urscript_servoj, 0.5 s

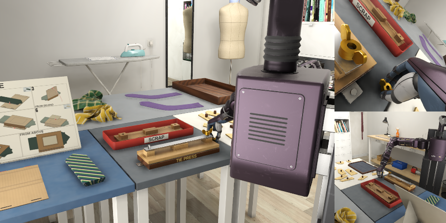R joints 83 100 -111 102 59 -30 40, 372 -505 9, 0 0 -100, 95 -30 0, 13, tips 13 25 106, 20 52 106, 5 51 106, -8 34 55, -18 33 50. Torso joints 611. Base. Camera -64 623 485, 49 -83 -29, -86 -51 0
servoj([1.4516, 1.7375, -1.9397, 1.7792, 1.0289, -0.5227, 0.6972])
rq_move(212)
set_thumb([0.013, 0.025, 0.106])
set_index([0.020, 0.052, 0.106])
set_middle([0.005, 0.051, 0.106])
set_ring([-0.008, 0.034, 0.055])
set_little([-0.018, 0.033, 0.050])
set_torso([0.611])
set_base([0.000, 0.000, 0.0000])

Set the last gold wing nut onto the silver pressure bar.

servoj([1.4565, 1.7550, -1.9006, 1.7953, 1.0679, -0.5612, 0.6547])
rq_move(253)
set_thumb([0.014, 0.036, 0.102])
set_index([0.019, 0.048, 0.105])
set_middle([0.005, 0.045, 0.104])
set_ring([-0.008, 0.034, 0.052])
set_little([-0.018, 0.033, 0.047])
